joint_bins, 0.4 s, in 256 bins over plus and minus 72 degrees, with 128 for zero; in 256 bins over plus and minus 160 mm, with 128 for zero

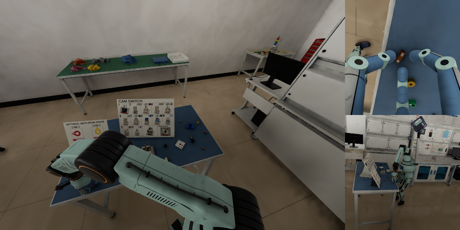R joints -41 58 67 -6 50 75, 466 418 27, 1 0 -100, 86 -51 1, 25, tips 0 -21 147, 18 11 147, -18 10 146. Torso joints 290. Base. Camera 41 164 748, 61 -41 -68, -56 -83 0

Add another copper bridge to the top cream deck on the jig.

128 130 127 128 127 128 45 128 128 128 128 128 128 128 128 128 128 128 128 128
